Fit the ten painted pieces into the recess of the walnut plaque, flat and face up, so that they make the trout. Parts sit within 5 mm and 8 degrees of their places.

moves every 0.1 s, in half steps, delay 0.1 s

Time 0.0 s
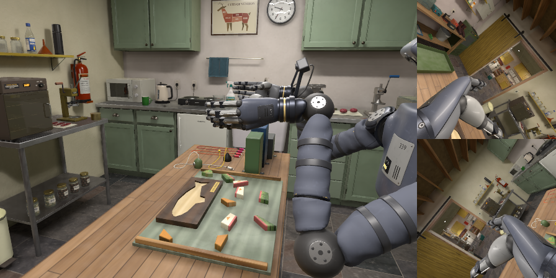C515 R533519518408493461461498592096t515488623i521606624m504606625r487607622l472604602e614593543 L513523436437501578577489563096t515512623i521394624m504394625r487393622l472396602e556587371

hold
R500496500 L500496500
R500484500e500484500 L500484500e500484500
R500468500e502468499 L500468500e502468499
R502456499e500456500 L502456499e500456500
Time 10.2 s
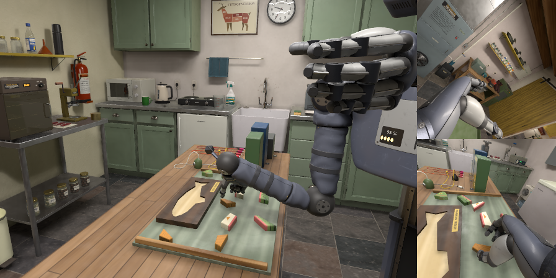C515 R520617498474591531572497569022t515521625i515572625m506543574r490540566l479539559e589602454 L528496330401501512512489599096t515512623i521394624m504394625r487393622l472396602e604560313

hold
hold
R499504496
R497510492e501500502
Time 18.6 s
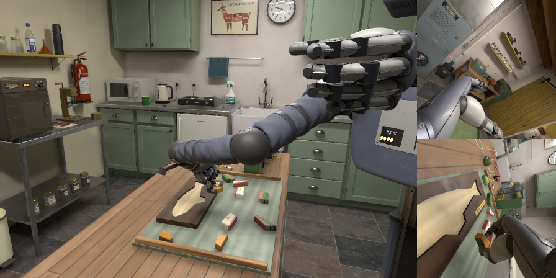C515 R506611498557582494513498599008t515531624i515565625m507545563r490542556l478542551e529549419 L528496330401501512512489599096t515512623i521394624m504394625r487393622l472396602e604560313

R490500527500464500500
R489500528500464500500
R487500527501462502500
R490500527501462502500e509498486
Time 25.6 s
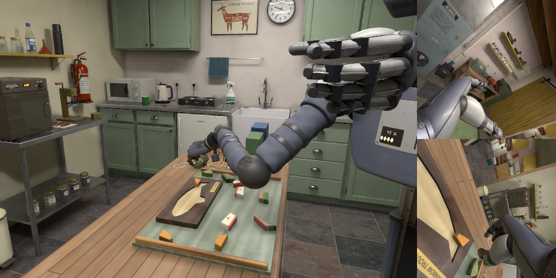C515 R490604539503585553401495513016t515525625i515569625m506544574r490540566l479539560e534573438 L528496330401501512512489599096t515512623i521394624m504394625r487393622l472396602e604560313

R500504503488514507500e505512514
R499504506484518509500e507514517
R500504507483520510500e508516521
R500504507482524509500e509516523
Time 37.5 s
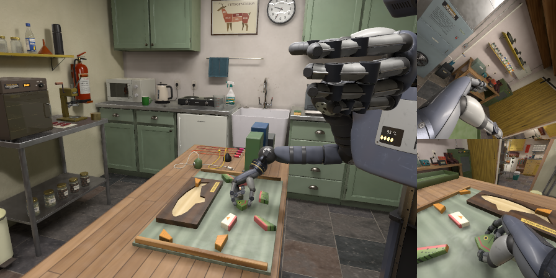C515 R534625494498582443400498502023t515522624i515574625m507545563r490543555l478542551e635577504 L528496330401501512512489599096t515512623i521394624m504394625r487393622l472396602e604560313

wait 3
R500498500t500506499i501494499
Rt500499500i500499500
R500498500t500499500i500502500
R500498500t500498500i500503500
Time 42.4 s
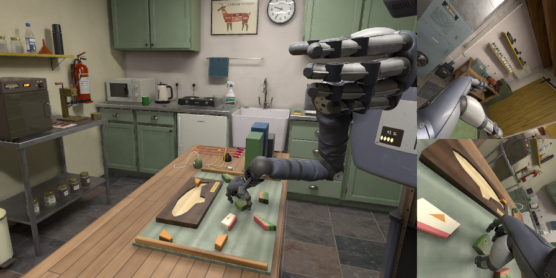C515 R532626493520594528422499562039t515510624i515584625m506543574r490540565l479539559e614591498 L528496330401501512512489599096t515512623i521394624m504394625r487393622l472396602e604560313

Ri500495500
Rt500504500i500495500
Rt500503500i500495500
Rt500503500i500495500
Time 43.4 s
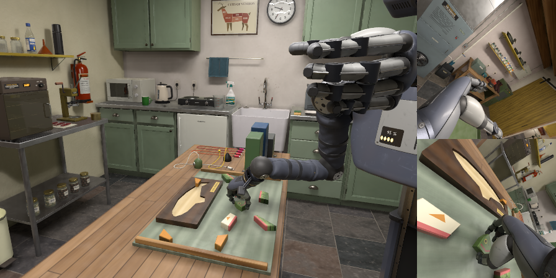C515 R532626493520594528422499562028t515517624i515576625m506544572r490540563l479539557e614591498 L528496330401501512512489599096t515512623i521394624m504394625r487393622l472396602e604560313

R500484500m500500497r500500497l500500498
R500476500m500500497l500500498
R497470500t501512498m500500497r499500497l500500498
R490462497502492499500
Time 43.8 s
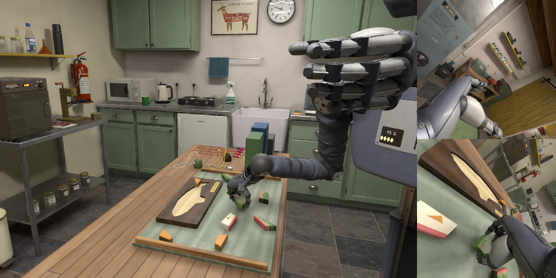C515 R532622493520594528422498562028t515517624i515575625m507544568r491540560l479539555e613591499 L528496330401501512512489599096t515512623i521394624m504394625r487393622l472396602e604560313

R482458493502482499500m500500497r500501497l500501498
R473466490499472498500
R466476488500464500500
R463484487500462500500m500501498r499501499l500501499e480480537
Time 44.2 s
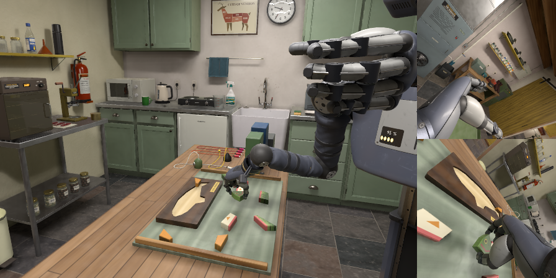C515 R526614491515594532411499546028t515517624i515575625m507544565r490541557l479540552e608589504 L528496330401501512512489599096t515512623i521394624m504394625r487393622l472396602e604560313

R462490486500462500500e480478537
R461494487500462500500e483478535
R462496488498462501500r500502499l500501499e484480532
R463496487498462501500e484478532
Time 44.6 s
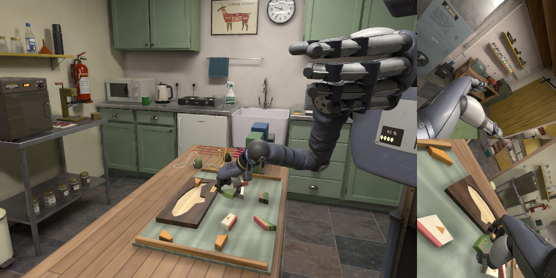C515 R517612488505594534402499518028t515517624i515575625m507545563r490542556l478541551e604585511 L528496330401501512512489599096t515512623i521394624m504394625r487393622l472396602e604560313

R463498487500462500500
R461498487500462500500
R461500487498462501500
R462500488498462501500
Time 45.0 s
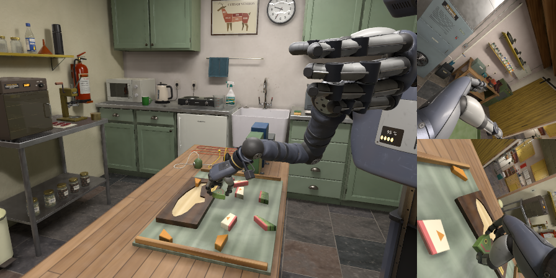C515 R509612486497594535400499493028t515517624i515575625m507545563r490543556l478542551e599580518 L528496330401501512512489599096t515512623i521394624m504394625r487393622l472396602e604560313

R462500488500462500500
R463498487500462500500
R463498487498462501500
R462500488498462501500
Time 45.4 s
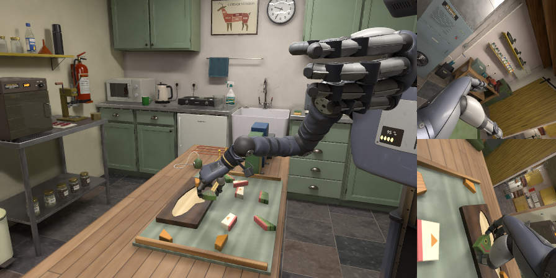C515 R499612482486594532408499461028t515517624i515575625m507545563r490543556l478542551e592573524 L528496330401501512512489599096t515512623i521394624m504394625r487393622l472396602e604560313

R462500488500462500500
R462498488500462500500
R462500488498462501500
R460500490498464501500
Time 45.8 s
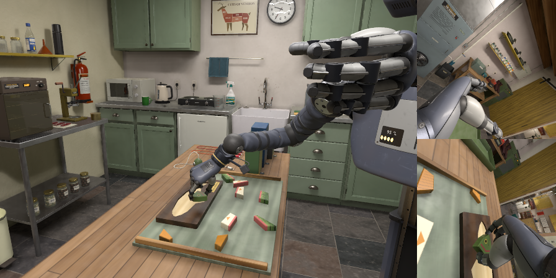C515 R491612480478594527421499439028t515517624i515575625m507545563r490543556l478542551e583563530 L528496330401501512512489599096t515512623i521394624m504394625r487393622l472396602e604560313

R463502490499462498500
R462504488499462498500
R462506488500462500500
R464510489498464501500
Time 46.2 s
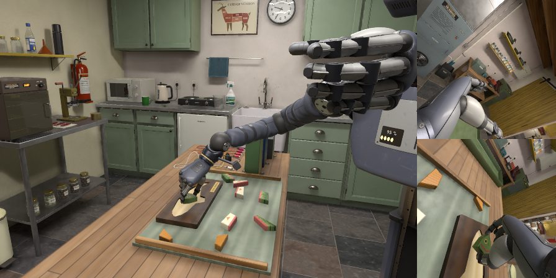C515 R481613476471594519445499417028t515517624i515576625m507545563r490543556l478542551e570551534 L528496330401501512512489599096t515512623i521394624m504394625r487393622l472396602e604560313

R470516490498470501500e446450500
R479522495500480500500
R489526498500490500500
R496520498
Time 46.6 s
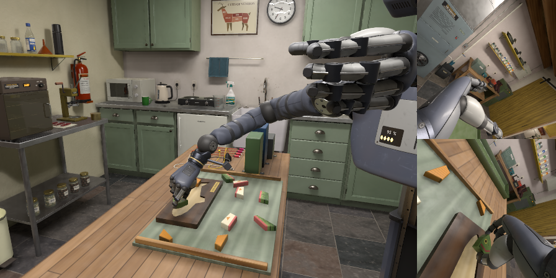C515 R476617475468594513459499409028t515517624i515575625m507545563r490543556l478542551e561544533 L528496330401501512512489599096t515512623i521394624m504394625r487393622l472396602e604560313

R502510499500498500500
hold
hold
hold
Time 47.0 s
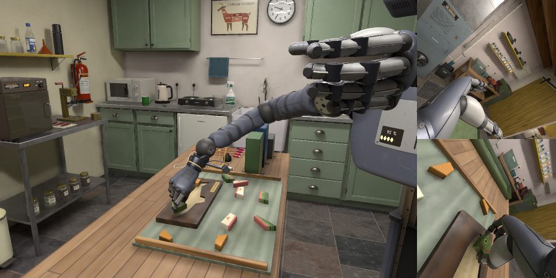C515 R476619475468594513459499409028t515517624i515575625m507545563r490543556l478542551e561545533 L528496330401501512512489599096t515512623i521394624m504394625r487393622l472396602e604560313

R502504499500498503500
R502508499502496506500
R503512500
R502510499
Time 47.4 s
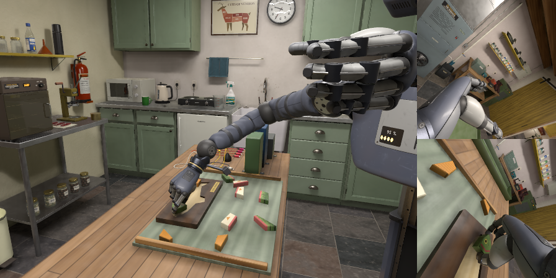C515 R476620475466593513461499408028t515517624i515575625m507545563r490543556l478542551e561546532 L528496330401501512512489599096t515512623i521394624m504394625r487393622l472396602e604560313

R500512500
R500512500
R499508498
R499502496
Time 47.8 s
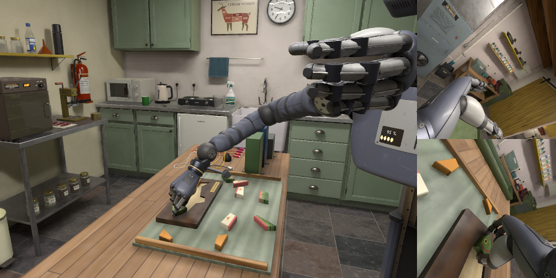C515 R476623474465593513461499408028t515516624i514575625m507545563r490543556l478542551e561547532 L528496330401501512512489599096t515512623i521394624m504394625r487393622l472396602e604560313

hold
R500502500
R500504500t500512498
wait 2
R500502500t500510499i502491499
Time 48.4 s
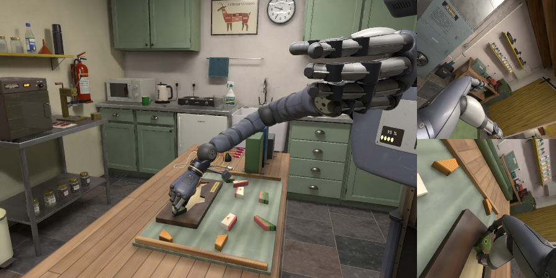C515 R476623474465593513461498408029t515516624i514575625m507545563r490543556l478542551e561548532 L528496330401501512512489599096t515512623i521394624m504394625r487393622l472396602e604560313

Rt500503500i501497500
R500500500t500499500i500501500
Rt500498500i499502500
R500500500t500497500i499504500
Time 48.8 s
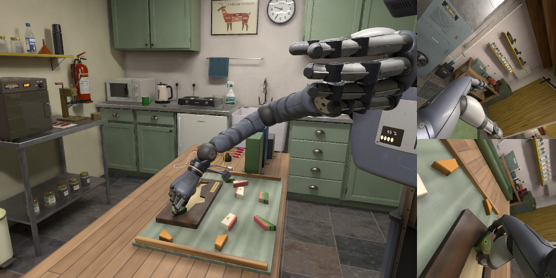C515 R476623474466593513461499408031t515514624i514576625m507545563r490543556l478542551e561547532 L528496330401501512512489599096t515512623i521394624m504394625r487393622l472396602e604560313

R498496501t500497500i500504500
R498490501i500504500
R500482500t500499500i501503500m500499504r500499502l500499501
R502476499m500500506r500498506l501498505
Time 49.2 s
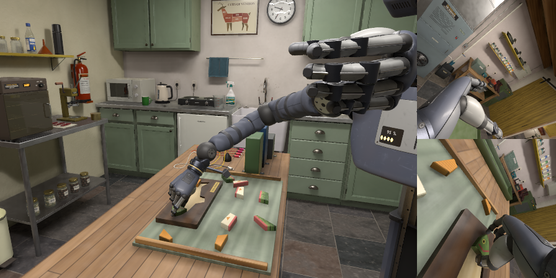C515 R476621474466593513461499408036t515511624i514581625m507544564r490543556l478542551e561546532 L528496330401501512512489599096t515512623i521394624m504394625r487393622l472396602e604560313

R503472498500502500500m500500506r500499504l500498504
R507470492499508496500t500501500m500500506r500498506l501498504
R511470484496516491500m500499505r500499505l501498503
R518478477493526488500l501499503
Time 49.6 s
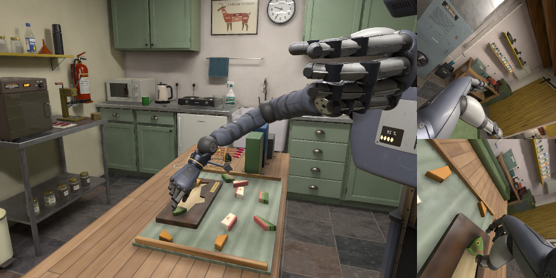C515 R478614472471595514453499412035t515512624i515582625m507543573r490540564l479538557e562545533 L528496330401501512512489599096t515512623i521394624m504394625r487393622l472396602e604560313

R523488473492532486500m500500502
R523492471489532486500r500500501l500500501
R526496471488532487500l500500501
R526498471488534487500
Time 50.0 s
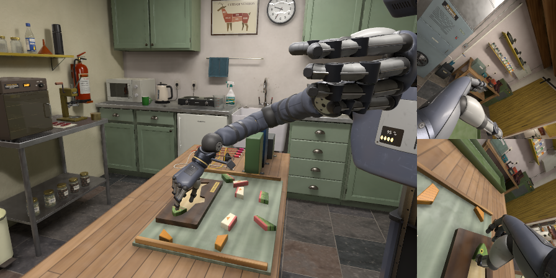C515 R484612466483598513435499424035t515512624i515582625m507544574r490540565l479538558e565551532 L528496330401501512512489599096t515512623i521394624m504394625r487393622l472396602e604560313

R526498471486534488500r500500501l500501501
R526498471484534489500
R526500471484532489500
R524500472486532491500
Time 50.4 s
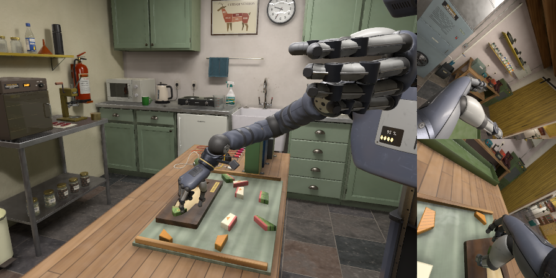C515 R490612459495600503416498446035t515512624i515582625m507544574r490540566l478539559e569561528 L528496330401501512512489599096t515512623i521394624m504394625r487393622l472396602e604560313

R524500472486534491500
R526500471484534492500
R527500473482532493500
R527500473482532496500
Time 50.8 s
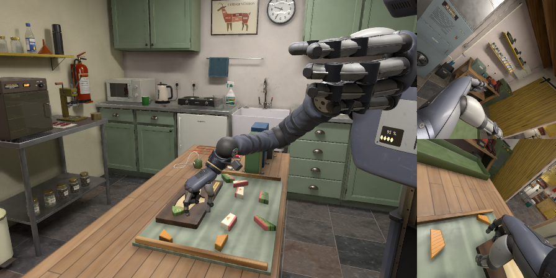C515 R496612453501600491405498469035t515512624i515582625m507544574r490540566l478539559e574571523 L528496330401501512512489599096t515512623i521394624m504394625r487393622l472396602e604560313

R527500473482532496500
R529500471482532496500
R530500473483532497500
R528502474483534500500
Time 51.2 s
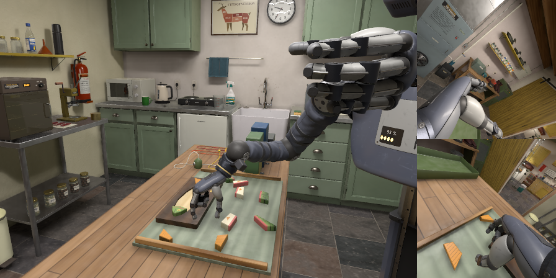C515 R503612446499597478400498494035t515512624i515582625m507544574r490540566l478539559e583581515 L528496330401501512512489599096t515512623i521394624m504394625r487393622l472396602e604560313

R527502473483534500500
R529502471483532500500
R529504471482532503500
R528510474484530505500
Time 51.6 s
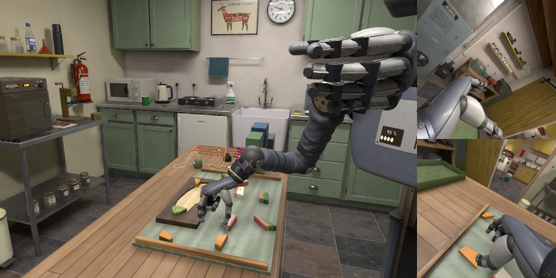C515 R508613440491593466402497520035t515512624i515582625m507544574r490540566l478539559e595590504 L528496330401501512512489599096t515512623i521394624m504394625r487393622l472396602e604560313

R525514477487526502500e553522454
R517522485491516502500e537512470
R508526494496508501500e525506484
R503522498e514502492
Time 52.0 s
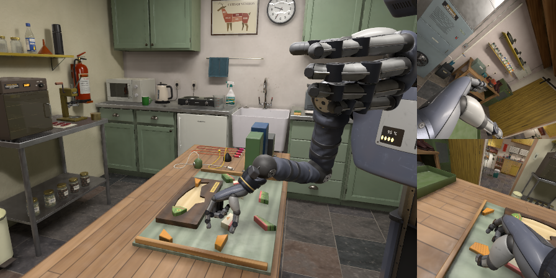C515 R512618437486591462405498530035t515512624i515582625m507544574r490540566l478539559e604594497 L528496330401501512512489599096t515512623i521394624m504394625r487393622l472396602e604560313

R500510500e506500498
R500504500500500500500e501500502
hold
hold
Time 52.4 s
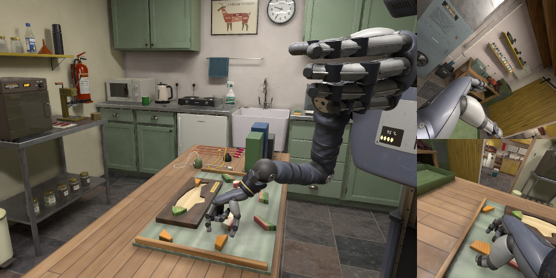C515 R511618437486591462405498531035t515512624i515582625m507544574r490540566l478539559e605594496 L528496330401501512512489599096t515512623i521394624m504394625r487393622l472396602e604560313

hold
R500504500t500505500i500495500
R500508500
R502508499i500495500
R502508499t500504500i500496500
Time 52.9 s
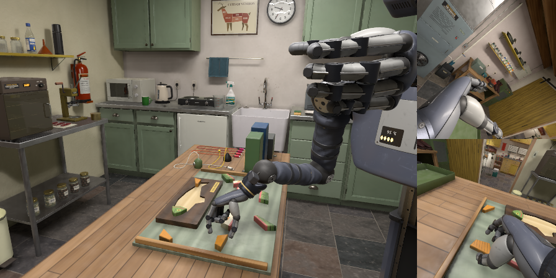C515 R512620437486591462405498530028t515517624i515576625m507544574r490540566l478539559e605594496 L528496330401501512512489599096t515512623i521394624m504394625r487393622l472396602e604560313

R500510500t500501500i500498500
R500512500t501505499i501494499m500500499r500500499l501500499
R500516500t500501500i500499500m500500501r500499500l501500500
R500522500t500504500i500495500m500500499r500500499l500500499
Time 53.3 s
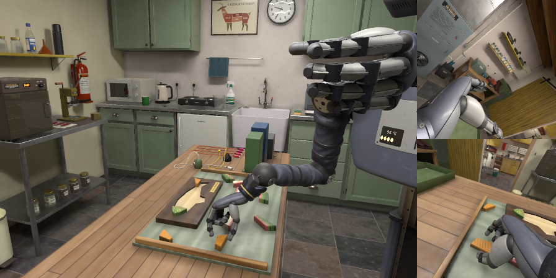C515 R511623437486591462405498530023t515520624i515573625m507544574r490540566l479539559e606594496 L528496330401501512512489599096t515512623i521394624m504394625r487393622l472396602e604560313

R501518502t500498501i500502501m500500501r500500501l500500501
R500510500t500500501i500501500r500501500
Rt500499500r500500501
hold
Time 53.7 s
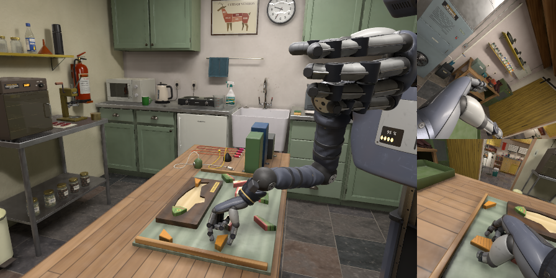C515 R511625437486591462405498530023t515520624i515573625m507544574r490540567l479539560e607594495 L528496330401501512512489599096t515512623i521394624m504394625r487393622l472396602e604560313

hold
Rr500500499
Rt500505500i500497500
Ri500496500
Rt500505500i500496500
Rt500504500i500496500
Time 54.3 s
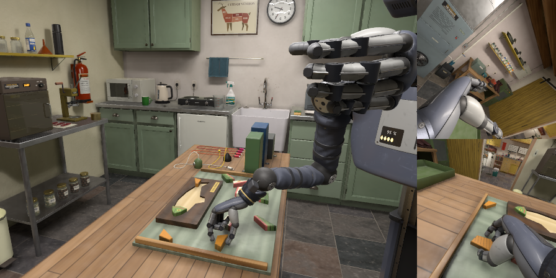C515 R511625437486591462405498530017t515525624i515570625m507544574r490540566l479539560e607594495 L528496330401501512512489599096t515512623i521394624m504394625r487393622l472396602e604560313

Rt500504500i500496500
Rt500504500i500496500
Rt500504500i500496500
Rt499500500i499500500
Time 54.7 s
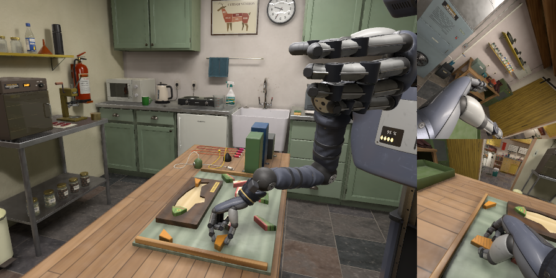C515 R511625437486591462405498530011t515528624i515566625m507544574r490540566l479539559e607594495 L528496330401501512512489599096t515512623i521394624m504394625r487393622l472396602e604560313

Rt500504499i500496499m500500499l500500499
Rt500508498i501492498m500500497r500500497l500500497
Rt501511497i502489497l501500497
R501492502m500500497r500500497
R501484502t501511497i501489497m500500497r500500497l501501497
R500476500m500500497
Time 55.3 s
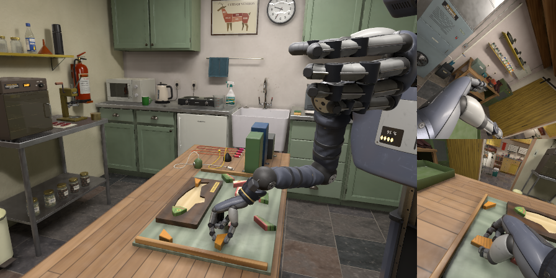C515 R512623437486591462405498531010t515529624i515565625m507544570r490540562l479540556e607594496 L528496330401501512512489599096t515512623i521394624m504394625r487393622l472396602e604560313

R500468500m500500497r500500497
R499462506500508500500m500500497r500500497l500500498
R497460512500518500500
R497466520500528500500m500500497r500501497l500500498e500512470
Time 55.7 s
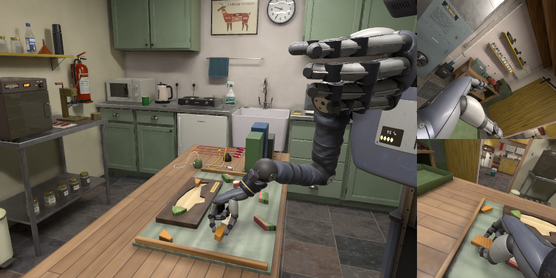C515 R511615439482591463408498539010t515529624i515565625m507544567r490540559l479540553e606595493 L528496330401501512512489599096t515512623i521394624m504394625r487393622l472396602e604560313

R495476524500534500500e495510479
R495484526500536500500m500500497l500501498e489508486
R493488528500538500500e483506490
R495492526500538500500m500501498r499501499e478506491
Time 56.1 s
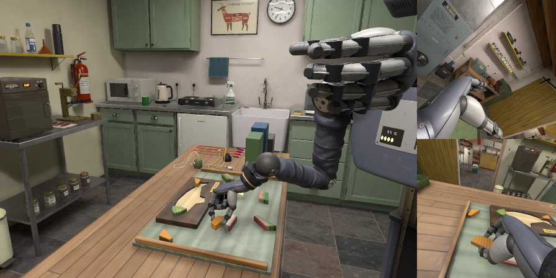C515 R509612444474591468420498560010t515529624i515565625m507544564r491541557l478541551e604597490 L528496330401501512512489599096t515512623i521394624m504394625r487393622l472396602e604560313

R493496525500538500500e483508480
R493496525500538500500e477508485
R493498525502538499500e474506485
R493498528502538499500e480510473
